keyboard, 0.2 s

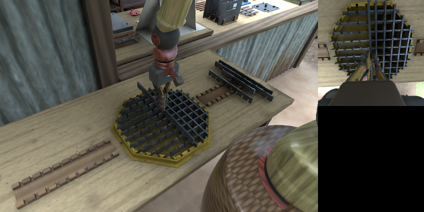R 30 550 584, 1 100 3, 82 -2 58, 5. Base. Camera 662, 2 69 72, 100 -3 0

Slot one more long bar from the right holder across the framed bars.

> a7 f11 s4 x5
